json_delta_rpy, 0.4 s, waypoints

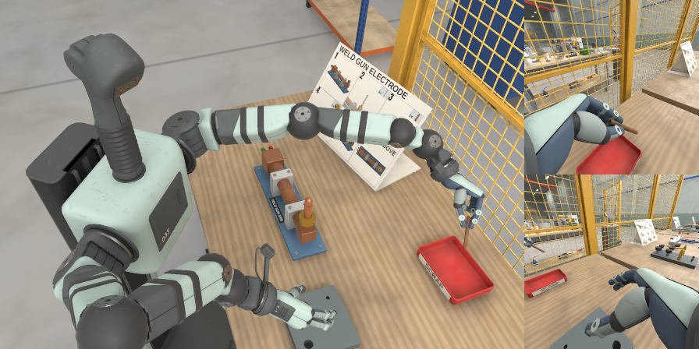R 488 -65 1049, 36 66 -65, 88 -48 1, 70, tips 13 -2 105, 20 80 105, 5 80 105, -9 34 55. L 766 226 1075, 18 -69 -71, -97 -25 1, 0, tips 12 -33 105, 21 -46 106, 5 -41 105, -8 -35 52. Base. Camera 545 -513 1909, -24 64 -73, 94 33 -2

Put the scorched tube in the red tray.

{"right": {"position": {"x": 4.8, "y": -3.6, "z": -3.2}, "rotation": {"roll": 0.2, "pitch": 0.3, "yaw": -0.1}, "grip": 0.87, "thumb": {"thumb_x": 0.0, "thumb_y": -0.6, "thumb_z": -0.5}, "index": {"index_x": 0.4, "index_y": 0.1, "index_z": 0.0}, "middle": {"middle_x": -0.1, "middle_y": 0.2, "middle_z": 0.0}, "ring": {"ring_x": 0.0, "ring_y": 0.0, "ring_z": 0.1}}, "left": {"position": {"x": 4.1, "y": -4.1, "z": -3.6}, "rotation": {"roll": 0.2, "pitch": 0.3, "yaw": 0.0}, "thumb": {"thumb_x": 2.2, "thumb_y": -5.2, "thumb_z": -1.5}, "index": {"index_x": -1.4, "index_y": 4.9, "index_z": -1.6}, "middle": {"middle_x": -0.1, "middle_y": 0.8, "middle_z": -0.4}, "ring": {"ring_x": 0.0, "ring_y": 0.5, "ring_z": 0.3}}, "base": {"forward": 0.2, "left": -0.2, "turn_left": 0.0}}
